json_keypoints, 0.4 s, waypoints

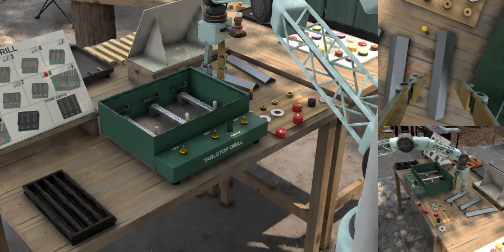R 1043 -388 87, 0 0 -100, -22 98 0, 76. Base. Camera -400 969 1043, 66 -55 -51, -65 -76 -2
{"arm": {"points": [1043.0, -388.1, 207.5, 1053.1, -434.5, 87.3, 1032.3, -340.7, 87.7]}, "base": [0.0, 0.0, 0.000]}

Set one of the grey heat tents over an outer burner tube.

{"arm": {"points": [1044.7, -386.7, 147.4, 1055.0, -433.8, 27.5, 1034.3, -340.1, 27.3]}}
